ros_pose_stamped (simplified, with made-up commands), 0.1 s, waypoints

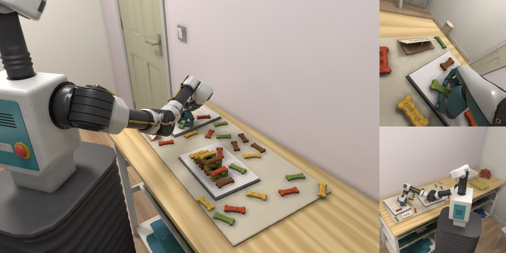R 618 -207 20, -1 0 -100, 30 95 0, 10, tips 18 29 107, 18 63 108, 6 45 64, -10 42 57, -22 42 52. Base. Camera -521 -642 734, 81 29 -51, 31 -95 -5
pose: {position: {x: 0.6185, y: -0.2075, z: 0.0201}, orientation: {x: -0.152, y: -0.988, z: 0.001, w: 0.003}}
gripper: {position: 0.0099}
thumb: {thumb_x: 0.0177, thumb_y: 0.0291, thumb_z: 0.1073}
index: {index_x: 0.0178, index_y: 0.0633, index_z: 0.1079}
middle: {middle_x: 0.0064, middle_y: 0.0447, middle_z: 0.0644}
ring: {ring_x: -0.0102, ring_y: 0.0421, ring_z: 0.0571}
little: {little_x: -0.0219, little_y: 0.0416, little_z: 0.0519}
base: {forward: 0.0000, left: 0.0000, turn_left: 0.000}

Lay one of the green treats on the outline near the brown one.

pose: {position: {x: 0.6185, y: -0.2088, z: 0.0251}, orientation: {x: -0.152, y: -0.988, z: 0.002, w: 0.002}}
gripper: {position: 0.0167}
thumb: {thumb_x: 0.0167, thumb_y: 0.0241, thumb_z: 0.1073}
index: {index_x: 0.0178, index_y: 0.0674, index_z: 0.1070}
middle: {middle_x: 0.0064, middle_y: 0.0437, middle_z: 0.0684}
ring: {ring_x: -0.0102, ring_y: 0.0411, ring_z: 0.0611}
little: {little_x: -0.0219, little_y: 0.0416, little_z: 0.0539}
base: {forward: 0.0001, left: 0.0002, turn_left: 0.000}
